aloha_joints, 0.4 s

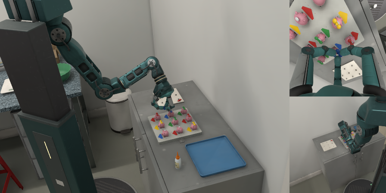R joints 52 17 99 -36 -96 -125, 287 -366 79, 1 0 -100, 46 89 0, 12, tips 0 -14 135, 13 8 136, -12 7 136. Torso joints 706. Base. Camera -816 -923 943, 72 44 -53, 46 -88 -11
[0.905, 0.303, 1.727, -0.625, -1.669, -2.174, 0.08, 0.000, -0.014, 0.135, 0.013, 0.008, 0.136, -0.012, 0.007, 0.136, 0.706, 0.000, 0.000, 0.000]

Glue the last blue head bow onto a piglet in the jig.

[1.172, 0.256, 1.779, -0.457, -1.497, -2.477, 0.06, 0.000, -0.013, 0.135, 0.011, 0.006, 0.134, -0.010, 0.006, 0.134, 0.706, 0.000, 0.000, 0.000]
